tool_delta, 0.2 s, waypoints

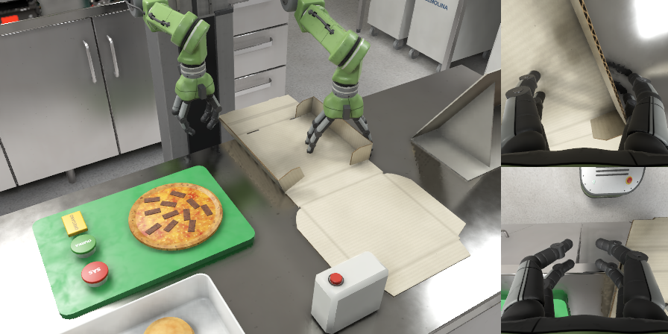R -138 748 1093, 0 100 0, 87 0 49, 33, tips 19 -25 147, 18 25 147, -18 25 146, -18 -25 147. L 222 764 1029, 2 100 0, 100 -2 3, 126, tips 18 74 146, 18 -74 147, -18 -74 147, -18 75 147. Base. Camera 780, 0 63 77, 100 0 0

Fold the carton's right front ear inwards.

R497534494500495500507t500497500i500503500m500504500r500497500 L502501505498501499491i500506502m500505502r500498501 B500500500
